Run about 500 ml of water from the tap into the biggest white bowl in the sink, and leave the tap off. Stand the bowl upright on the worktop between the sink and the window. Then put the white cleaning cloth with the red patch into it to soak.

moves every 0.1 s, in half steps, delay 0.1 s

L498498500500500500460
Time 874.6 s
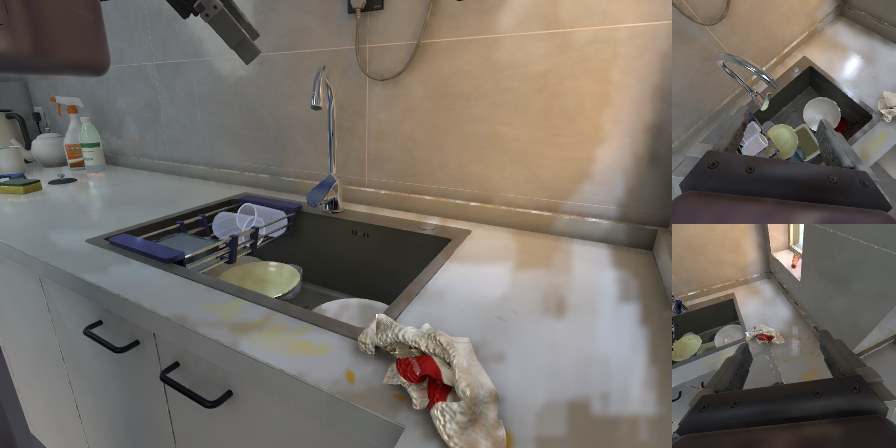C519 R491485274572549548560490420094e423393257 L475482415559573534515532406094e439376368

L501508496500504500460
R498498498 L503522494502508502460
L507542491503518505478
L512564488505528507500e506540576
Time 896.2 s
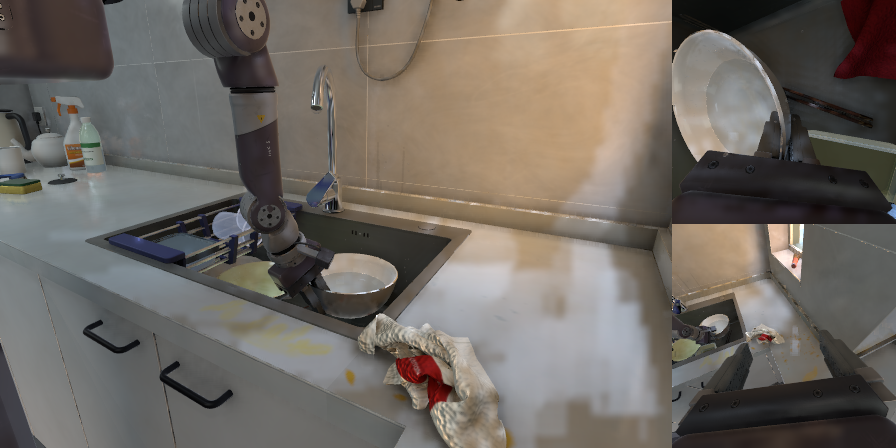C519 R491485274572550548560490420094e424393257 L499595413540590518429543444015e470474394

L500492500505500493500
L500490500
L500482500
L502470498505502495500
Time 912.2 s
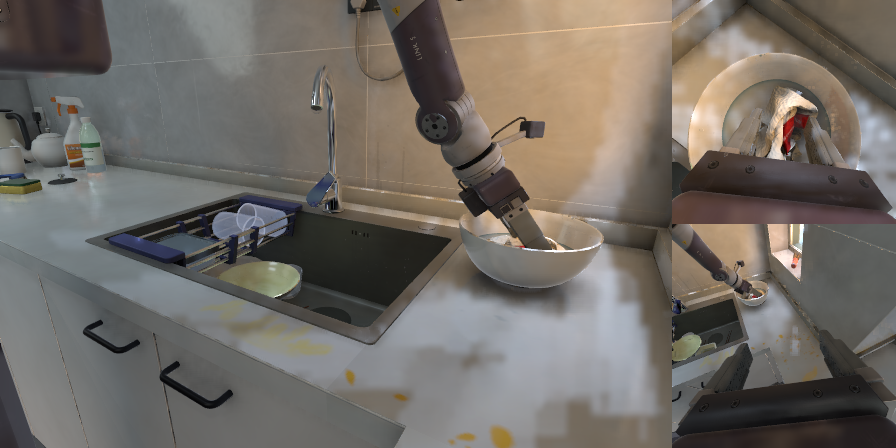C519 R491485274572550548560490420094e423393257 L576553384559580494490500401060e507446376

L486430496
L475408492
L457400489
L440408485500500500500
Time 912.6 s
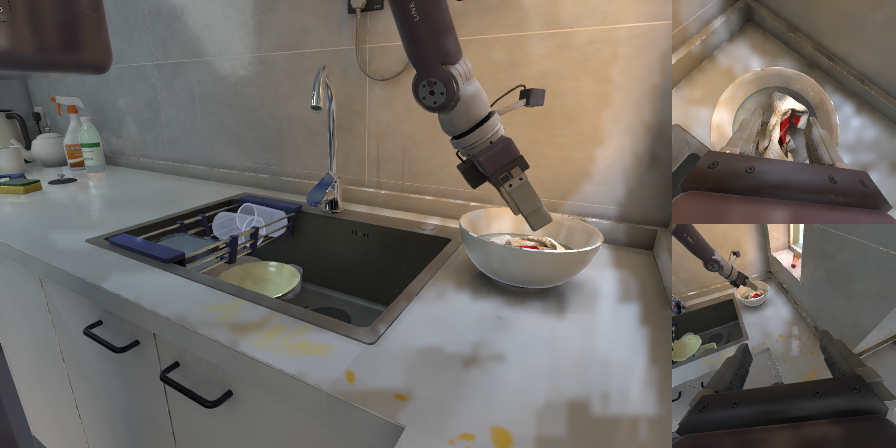C519 R491485274572550548560490420094e423393257 L573537384560580494490500401060e502429374

L428418481
L424430480
L438450484
L459468490
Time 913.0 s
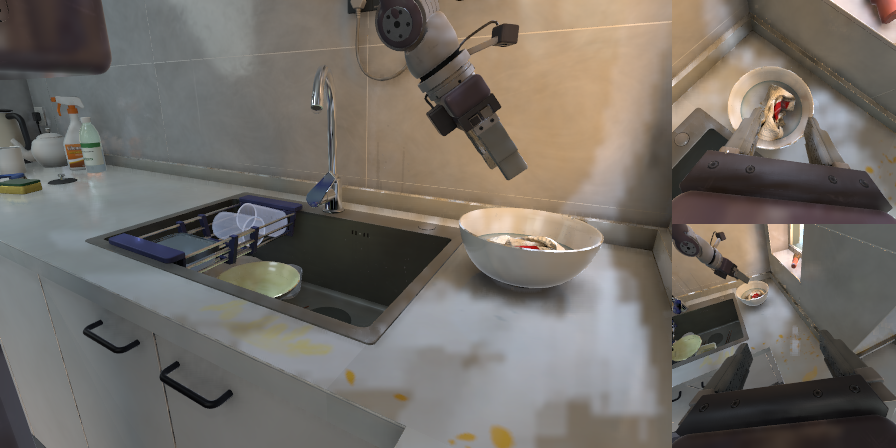C519 R491485274572550548560490420094e423393257 L558520380560580495490501400060e490413371

L479484493
hold
hold
hold
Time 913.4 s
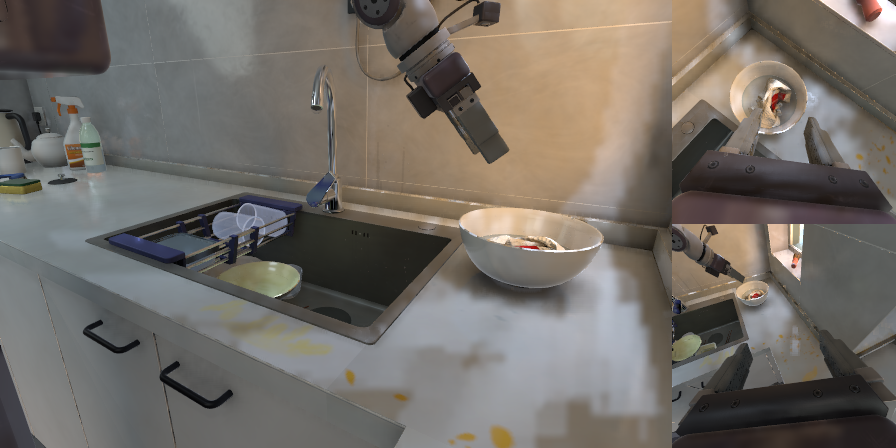C519 R491485274572550548560490420094e423393257 L555518379560580494490500400060e488411370

hold
hold
hold
hold
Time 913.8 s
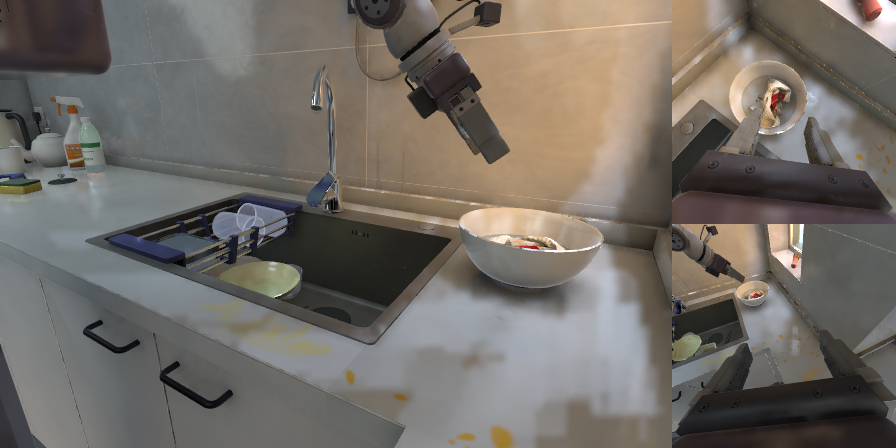C519 R491485274572550548560490420094e423393257 L555518379560580494490500401060e489411370

hold
hold
hold
hold
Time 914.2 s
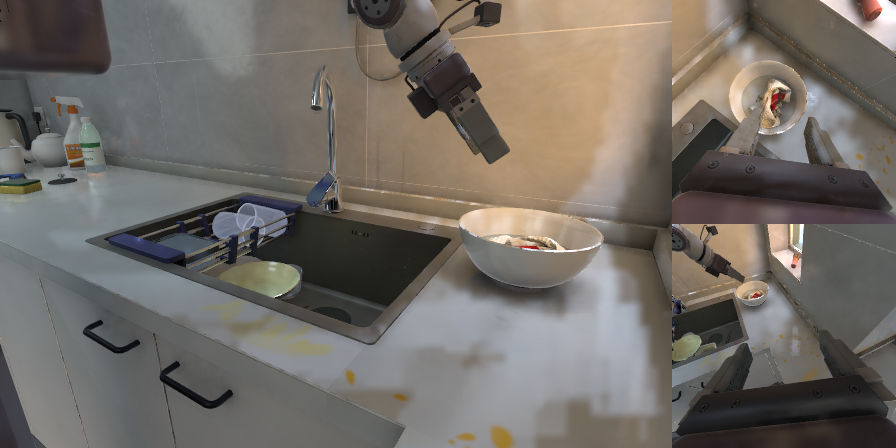C519 R491485274572550548560490420094e423393257 L555518379560580494490500401060e489411370

hold
hold
hold
hold
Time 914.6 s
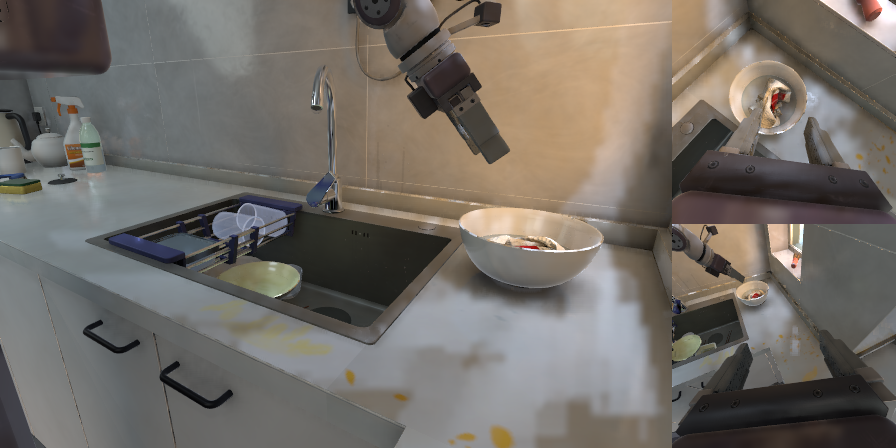C519 R491485274572550548560490420094e423393257 L555518379560580494490500401060e489411370

hold
hold
hold
hold
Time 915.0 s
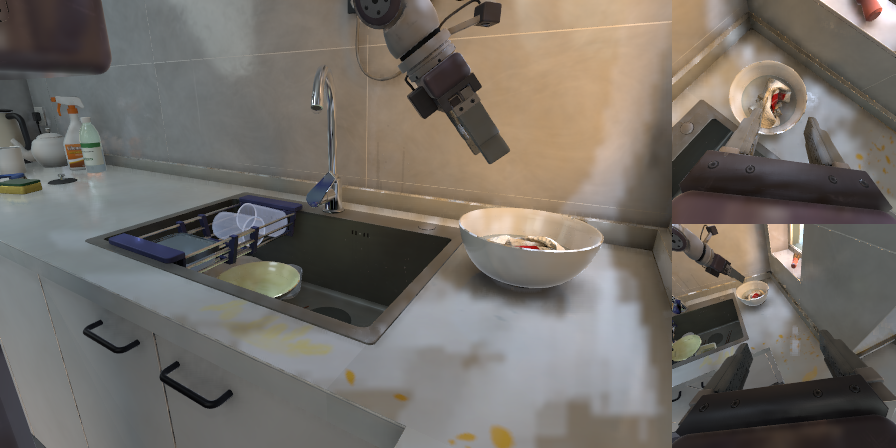C519 R491485274572550548560490420094e423393257 L555518379560580494490500401060e489411370

done
